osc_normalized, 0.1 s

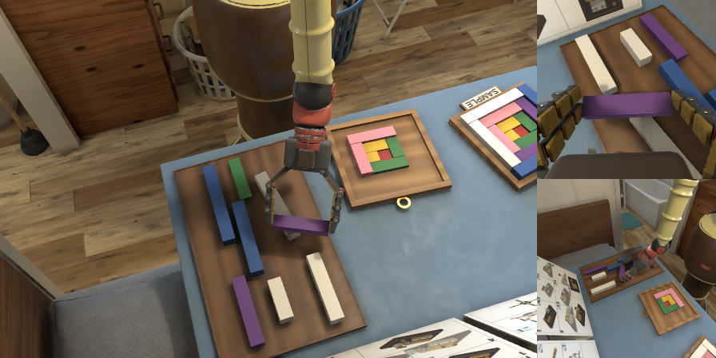R 569 -353 84, 47 -54 -70, -75 -66 1, 118. Camera 966 -683 1046, -46 30 -84, 62 78 -6

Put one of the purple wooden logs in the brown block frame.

[-0.009, 0.170, 0.001, -0.002, 0.000, 0.227, -0.67]
